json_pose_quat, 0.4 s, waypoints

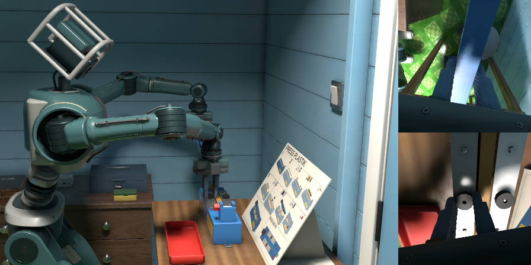R 499 -65 899, 0 -1 -100, 98 21 0, 22. L 519 405 972, 0 -1 -100, 100 -1 0, 25. Base. Camera 230 -1763 1477, 13 97 -21, 99 -13 2
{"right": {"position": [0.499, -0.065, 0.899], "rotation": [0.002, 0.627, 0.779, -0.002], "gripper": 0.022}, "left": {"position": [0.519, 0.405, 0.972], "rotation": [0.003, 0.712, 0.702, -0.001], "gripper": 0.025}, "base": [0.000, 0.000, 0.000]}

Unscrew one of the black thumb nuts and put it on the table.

{"right": {"position": [0.499, -0.064, 0.899], "rotation": [0.002, 0.194, 0.981, 0.000], "gripper": 0.000}, "left": {"position": [0.519, 0.405, 0.973], "rotation": [0.002, 0.712, 0.702, -0.004], "gripper": 0.000}}
